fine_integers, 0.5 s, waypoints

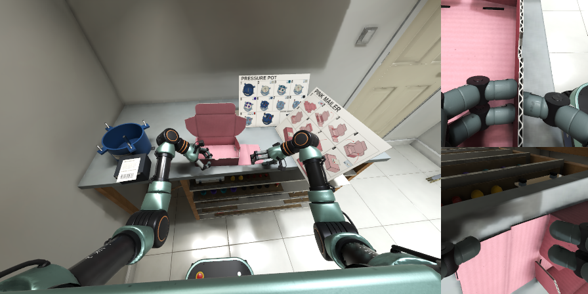R 539 -205 843, 18 57 -80, -10 82 56, 56, tips 0 -37 135, 12 36 136, -12 36 136. L 559 21 834, -2 -71 -71, -100 2 0, 0, tips 0 10 129, 12 -5 130, -12 -5 130. Base. Head -3 48. Camera 133 -5 1421, 67 -3 -75, -5 -100 0
53851,-20496,84310,-647,28033,8843,5628,0,-3720,13531,1151,3638,13636,-1152,3599,13631,55938,2092,83417,17362,-17805,7190,0,0,1026,12854,1151,-491,12967,-1152,-503,13000,0,0,0,-514,8386

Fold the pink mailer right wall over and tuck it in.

55278,-21131,83151,-680,27962,8822,5650,0,-3723,13522,1151,3670,13642,-1152,3631,13637,57117,2077,86501,17448,-16294,4994,0,0,157,12342,1151,214,12560,-1152,274,12583,5,-4,0,-505,8385
